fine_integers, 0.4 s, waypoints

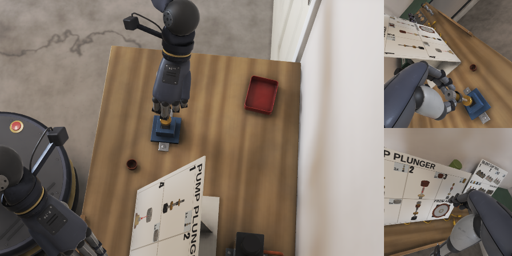R 621 -7 312, 0 0 -100, 100 0 0, 96, tips 15 -12 123, 21 106 124, 4 106 125, -13 107 122, -28 104 102. L 514 344 148, -1 1 -100, -47 88 1, 13, tips 14 -33 123, 24 -60 125, 6 -61 125, -10 -40 63, -21 -39 56. Base. Camera 927 -73 1360, -25 31 -92, 77 64 1
62149,-713,31180,22210,22214,-12,9600,1495,-1205,12306,2111,10564,12424,395,10632,12533,-1254,10668,12163,-2815,10436,10223,51395,34423,14833,7596,-30417,-179,1317,1431,-3257,12349,2391,-6044,12507,613,-6102,12458,-966,-4046,6308,-2082,-3923,5640,0,0,0

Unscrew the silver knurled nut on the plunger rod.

62235,-817,31130,22223,22213,-3,9600,1492,-1200,12307,2112,10562,12425,393,10631,12533,-1256,10666,12164,-2816,10434,10224,51352,34251,14948,17327,-26221,-88,0,1732,-4445,12046,2279,-5351,12308,606,-5414,12195,-964,-4045,5912,-2066,-3930,5309,6,-1,-3
